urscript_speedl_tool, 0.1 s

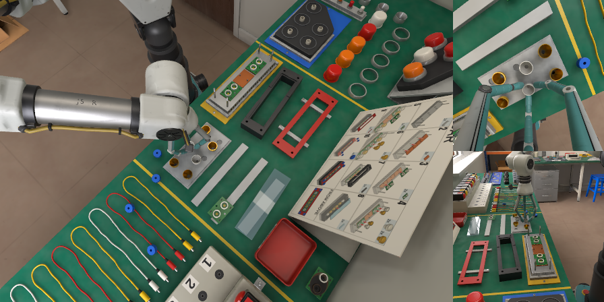R -116 676 277, 0 100 0, -99 0 17, 25, tips 0 -18 200, 16 10 200, -17 10 199. Base. Camera 1483, -1 93 36, 100 1 0

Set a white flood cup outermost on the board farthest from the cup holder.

speedl(in_tool([-0.031, -0.023, -0.146, 0.00, 0.00, 0.00]), a=5)
rq_move(241)
set_thumb([0.000, 0.000, 0.000])
set_index([0.000, 0.000, 0.000])
set_middle([0.014, -0.005, -0.005])
set_base([0.000, 0.000, 0.00])
